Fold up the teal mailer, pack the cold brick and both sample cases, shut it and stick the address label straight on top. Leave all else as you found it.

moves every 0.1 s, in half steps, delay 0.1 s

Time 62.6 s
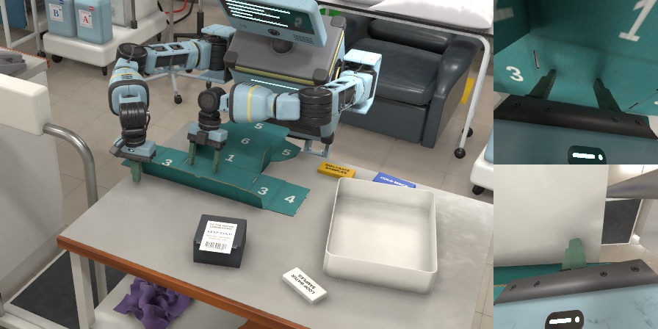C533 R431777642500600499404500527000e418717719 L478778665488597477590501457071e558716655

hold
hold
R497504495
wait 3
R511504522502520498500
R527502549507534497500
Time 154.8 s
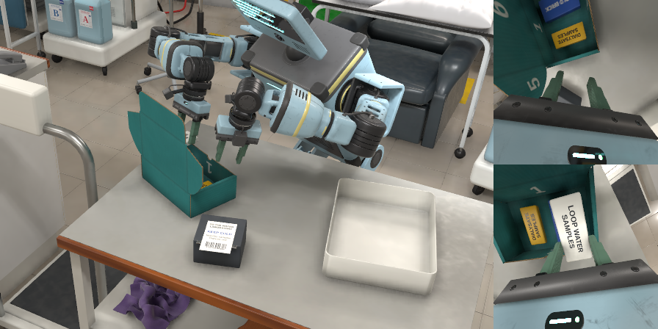C533 R465751660482597484431500573049e442709740 L497736614478597513597520517045e583707605

R565506417 L582462423534438489500
R557506428 L573468432530446488500
R532502458 L542480460517468492500
R510500487 L514494488
hold
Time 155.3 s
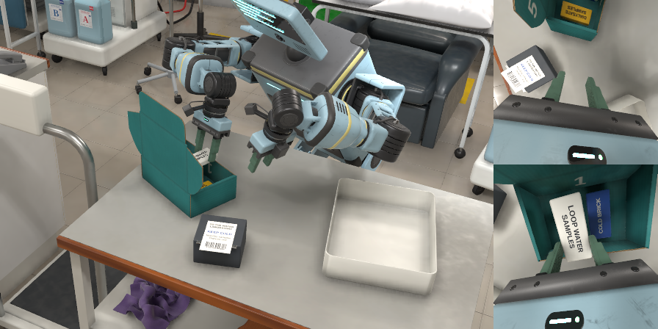C533 R481753640482597484431499573049e455709719 L517728595475593529575500566040e598708602

hold
L500500500500500500500
L500500500
R500500498
hold
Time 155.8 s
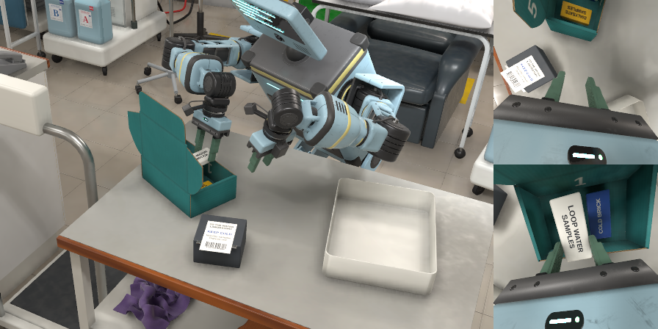C533 R481753641482597483431500573049e455709719 L517728595475593528576500566040e598708602

R500500498
hold
hold
R510528485500506498500
R519556470500512498500
R515574478
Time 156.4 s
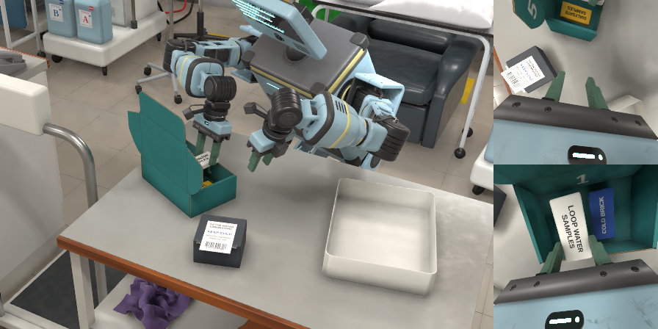C533 R482757638483597484433500575049e456710718 L517728595475593528576500565040e598708602

R505576493
R500564500
R500542502500500500514
R500520500
hold
